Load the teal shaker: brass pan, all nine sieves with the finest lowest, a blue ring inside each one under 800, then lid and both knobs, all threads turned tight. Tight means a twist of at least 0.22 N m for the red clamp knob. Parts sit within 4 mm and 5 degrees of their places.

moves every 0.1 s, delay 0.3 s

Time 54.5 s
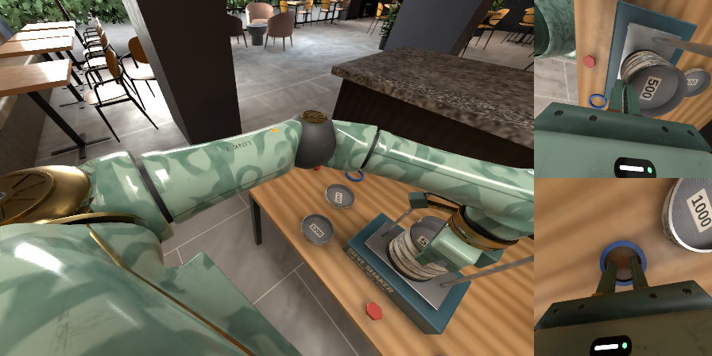C548 R676642244524597510539500408024e622553191 L585603283501600500582499558004e517545310

hold
R500494499 L499492499
R500484499 L499479499
R500474500 L493473503500499500500
R499468500 L481479508500496500500
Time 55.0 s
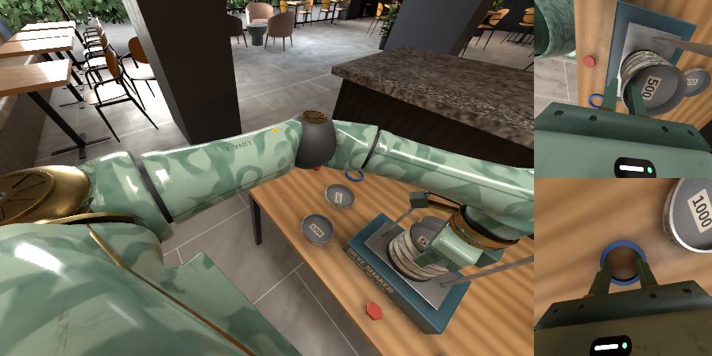C548 R676642244524597510540500408041e622553190 L585602283501600500582500558018e518544310

R499468500 L467490515500493500500
R499474501 L457500520500491501500
R499484500 L452505523500490501500
L450507525499489501500
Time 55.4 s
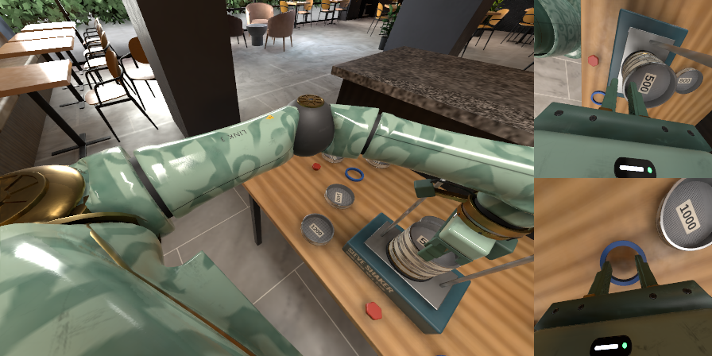C548 R676632244524597510540500408041e623546186 L580594285501600500579499561018e512538318

L452507525499489501500
R500499500 L452507527500489501500
L453506529500489501500
L453505530500489501500e451503522
